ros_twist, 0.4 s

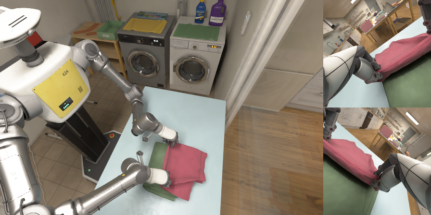R 677 -130 111, 14 3 -99, 96 23 14, 2, tips 16 35 134, 25 53 135, 2 54 137, -12 51 132. L 646 68 112, 15 2 -99, -98 -13 -15, 3, tips 16 -34 135, 25 -51 135, 9 -54 137, -11 -53 132. Base. Camera 768 -300 986, -26 55 -80, 92 38 -4

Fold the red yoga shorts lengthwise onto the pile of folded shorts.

right_twist: {linear: {x: -0.049, y: -0.007, z: -0.030}, angular: {x: 0.00, y: 0.00, z: 0.00}}
right_gripper: {position: 0.000}
right_thumb: {thumb_x: 0.000, thumb_y: 0.000, thumb_z: 0.000}
right_index: {index_x: 0.000, index_y: 0.000, index_z: 0.000}
right_middle: {middle_x: 0.000, middle_y: 0.000, middle_z: 0.000}
right_ring: {ring_x: 0.000, ring_y: 0.000, ring_z: 0.000}
left_twist: {linear: {x: -0.050, y: -0.008, z: -0.031}, angular: {x: 0.00, y: 0.00, z: 0.00}}
left_gripper: {position: 0.000}
left_thumb: {thumb_x: 0.000, thumb_y: 0.000, thumb_z: 0.000}
left_index: {index_x: 0.000, index_y: 0.000, index_z: 0.000}
left_middle: {middle_x: 0.000, middle_y: 0.000, middle_z: 0.000}
left_ring: {ring_x: 0.000, ring_y: 0.000, ring_z: 0.000}
cmd_vel: {linear: {x: 0.000, y: 0.000}, angular: {z: 0.000}}
